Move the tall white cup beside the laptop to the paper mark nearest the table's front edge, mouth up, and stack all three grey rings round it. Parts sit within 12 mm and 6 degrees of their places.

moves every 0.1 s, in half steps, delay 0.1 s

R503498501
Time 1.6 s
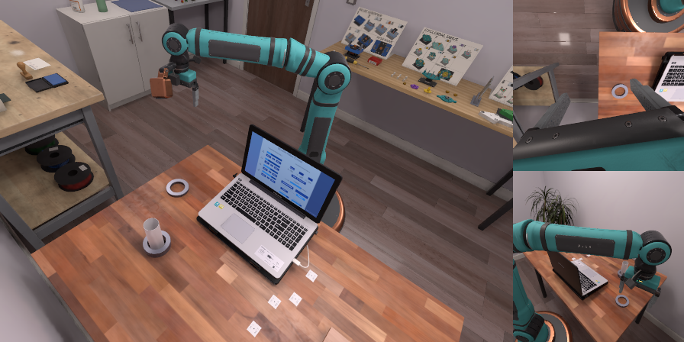C545 R443654486500600500591500458110

R503498501 E500492
E500476
E500461
E500461
hold
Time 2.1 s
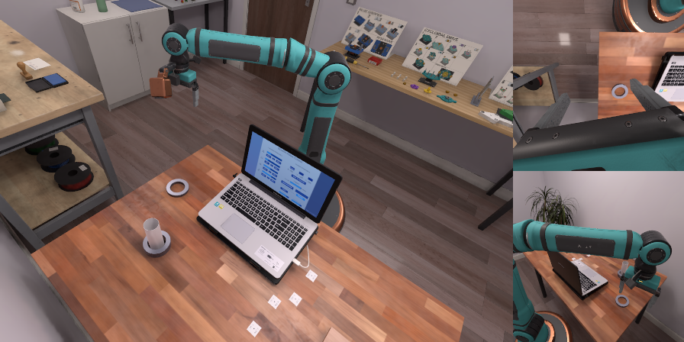C545 R443654486500600500591500458110

hold
hold
hold
hold
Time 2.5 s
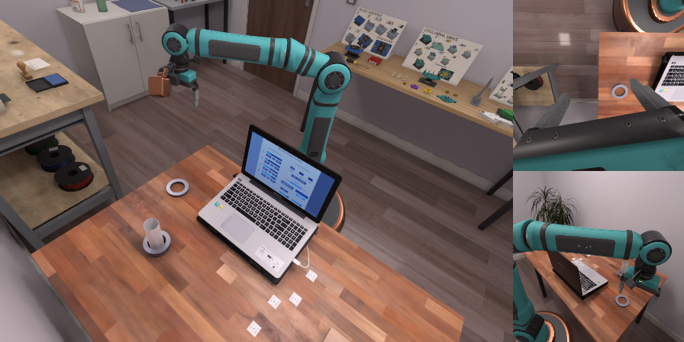C545 R443654486500600500591500458110

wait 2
B501504500
B504516500
B507531500
B509541499
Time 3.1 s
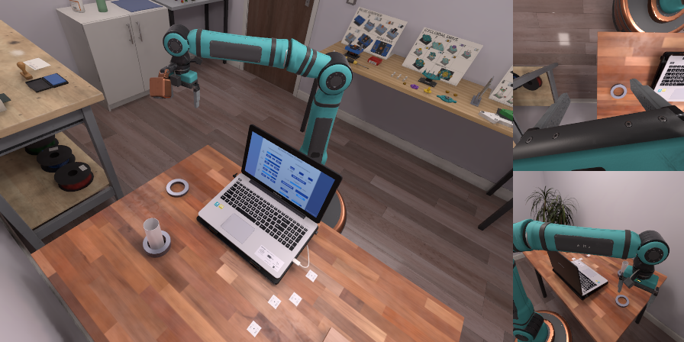C545 R446655484501600500591499458110

B508539499
B506528500
hold
hold
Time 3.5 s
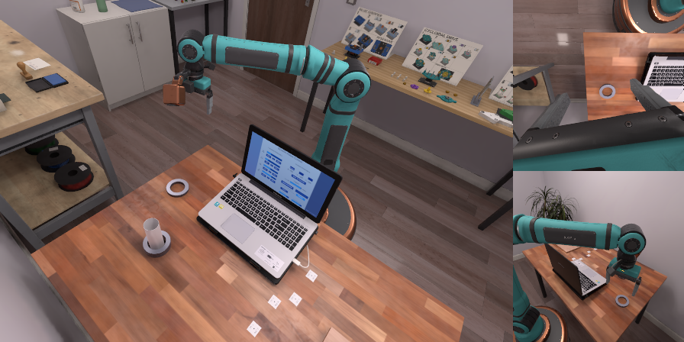C545 R458654475500600500591500458110

hold
hold
hold
hold
